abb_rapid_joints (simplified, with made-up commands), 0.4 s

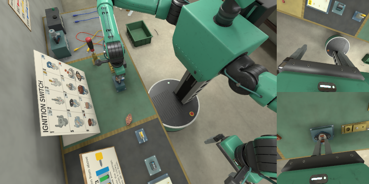R joints 98 41 -98 117 93 -85 82, 499 -143 89, 0 0 -100, -11 -99 0, 13. L joints 9 105 13 126 115 -99 39, 372 423 255, 0 0 -100, 0 -100 0, 110. Torso joints 581. Base. Camera 631 279 765, -24 -37 -90, -87 49 3
T_ROB_R: MoveAbsJ [97.6,40.6,-97.9,116.8,93.5,-84.9,82.2], v10, fine, tool0;
T_ROB_R: g_MoveTo 12.7;
T_ROB_L: MoveAbsJ [8.9,104.9,13.3,126.1,115.4,-98.6,38.7], v10, fine, tool0;
T_ROB_L: g_MoveTo 110.0;
Set_torso [581.3];
Set_base [0.0,0.0,0.0];

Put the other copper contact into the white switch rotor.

T_ROB_R: MoveAbsJ [97.5,40.8,-97.9,116.7,93.4,-84.9,82.0], v10, fine, tool0;
T_ROB_R: g_MoveTo 9.9;
Set_base [0.0,-0.2,0.0];
